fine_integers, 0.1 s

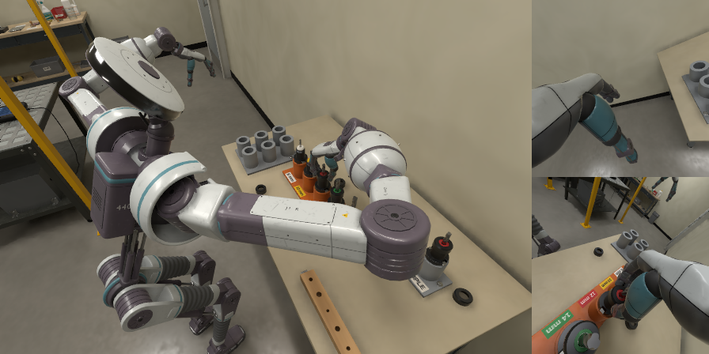R 601 -231 163, -1 -1 -100, -1 100 -1, 40, tips 20 25 153, 34 86 155, 8 85 154. L 603 587 330, 0 0 -100, -100 0 0, 119, tips 22 14 152, 30 -130 154, 6 -130 154. Camera -47 -740 916, 44 59 -68, 74 -66 -10
60136,-23064,16274,166,-31359,174,3967,1994,2541,15301,3365,8596,15483,840,8500,15414,60269,58735,33037,-22218,22211,-31,11900,2157,1355,15194,2991,-12966,15358,581,-13020,15446

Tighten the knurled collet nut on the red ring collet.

59994,-23143,16254,-5134,-31051,-5,2491,2434,5568,14516,3132,6859,15041,811,7037,14898,60269,58723,32996,-22218,22215,5,11900,2157,1354,15194,2991,-12966,15358,581,-13020,15446
